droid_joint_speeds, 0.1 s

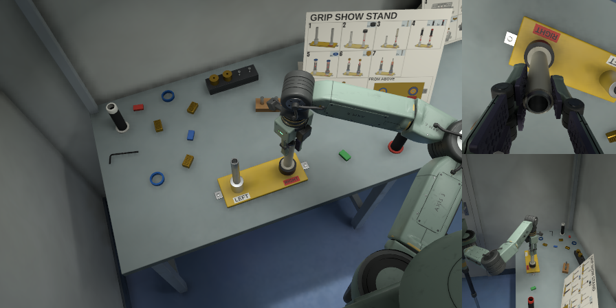R joints 58 105 -73 113 -70 99 38, 649 12 962, 1 -1 -100, -37 93 -1, 24. Torso joints 618. Base. Camera 188 280 1893, 47 -10 -88, -32 -94 -6

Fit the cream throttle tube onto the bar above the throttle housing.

[0.00, -0.03, -0.02, 0.02, -0.03, 0.02, -0.17, 1.00, 0.000, 0.000, 0.000, 0.00]
